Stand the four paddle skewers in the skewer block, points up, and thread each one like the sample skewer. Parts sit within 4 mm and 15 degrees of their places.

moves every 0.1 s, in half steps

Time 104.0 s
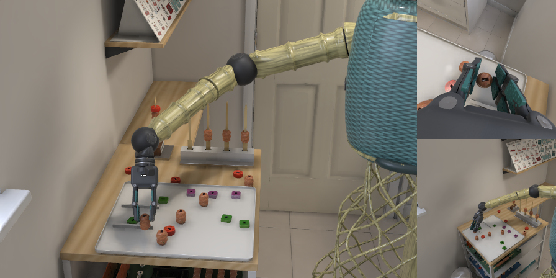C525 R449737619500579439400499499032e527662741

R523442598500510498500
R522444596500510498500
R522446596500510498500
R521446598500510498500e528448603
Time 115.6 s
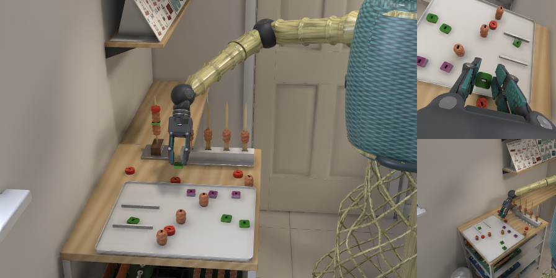C525 R472727692494579439400500510033e555649807

R551432562e556468570
R551432562
R552436564
R550434565
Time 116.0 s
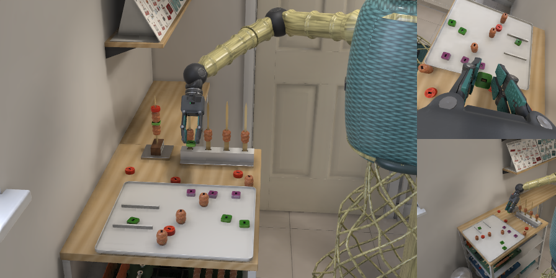C525 R483713706494579439400500510033e568641822

R553438564500498500500
R554438566
R554440568
R555444570
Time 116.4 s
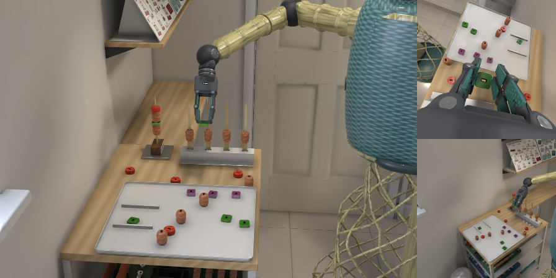C525 R495700720493579439400499510033e583634834

R555448572
R557452571500498498500
R559460571
R554470568
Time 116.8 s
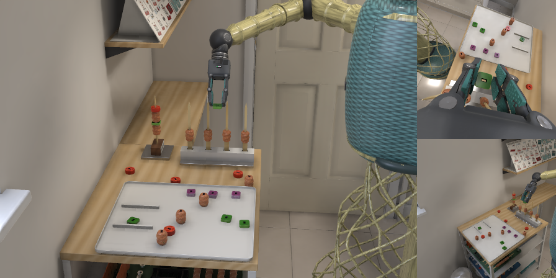C525 R507690736494579439400499509033e602629843

R542484554
R528494536
R513498516
R503500504
